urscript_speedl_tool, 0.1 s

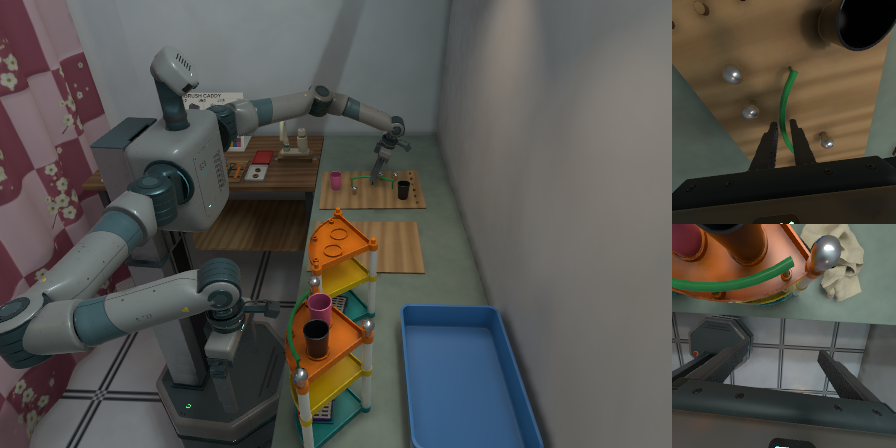R -212 775 547, 0 100 0, -14 0 -99, 128. L 143 980 1713, -34 94 5, -15 0 -99, 22. Base. Camera 1031, -1 59 81, 100 2 0

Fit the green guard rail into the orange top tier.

speedl(in_tool([0.000, 0.000, 0.000, 0.00, 0.00, 0.00]), a=5) # right
rq_move(0) # right
speedl(in_tool([0.000, 0.000, 0.000, 0.00, 0.00, 0.00]), a=5) # left
rq_move(243) # left
set_base([0.000, 0.000, 0.00])
